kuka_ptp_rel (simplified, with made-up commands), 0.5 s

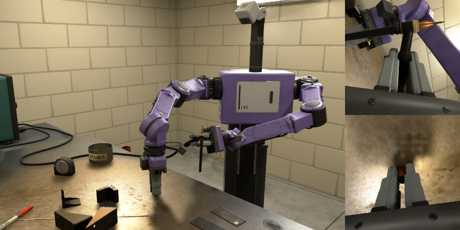R joints 98 31 49 31 98 93 -144, 658 -432 19, 0 -1 -100, 93 36 0, 13. L joints 78 -9 76 75 150 -50 22, 526 -303 146, 62 -77 18, -46 -17 87, 16. Torso joints 750. Camera 1591 -329 479, -97 -5 -22, -5 100 -1

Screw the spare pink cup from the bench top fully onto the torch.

R: PTP_REL {A1 13.60, A2 6.02, A3 -2.24, A4 15.74, A5 -4.41, A6 2.82, A7 0.38}
R: GRIP(0.0)
L: PTP_REL {A1 0.01, A2 0.04, A3 0.01, A4 0.12, A5 0.05, A6 -0.07, A7 -0.06}
L: GRIP(0.0)
